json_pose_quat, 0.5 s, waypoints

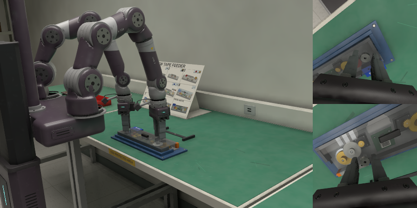R 394 -156 53, 0 0 -100, 24 97 0, 31. L 356 40 54, 0 0 -100, 67 74 0, 31. Base. Camera -441 -1244 527, 59 77 -24, 78 -62 -6
{"right": {"position": [0.394, -0.156, 0.053], "rotation": [0.001, -0.121, -0.993, -0.001], "gripper": 0.031}, "left": {"position": [0.356, 0.040, 0.054], "rotation": [0.002, -0.360, -0.933, -0.001], "gripper": 0.031}, "base": [0.000, 0.000, 0.000]}

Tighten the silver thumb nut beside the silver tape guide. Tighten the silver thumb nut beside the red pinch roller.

{"right": {"position": [0.395, -0.156, 0.053], "rotation": [0.002, 0.403, -0.915, -0.002]}, "left": {"position": [0.355, 0.040, 0.053], "rotation": [0.002, 0.186, -0.983, -0.001]}, "base": [-0.001, 0.000, -0.001]}
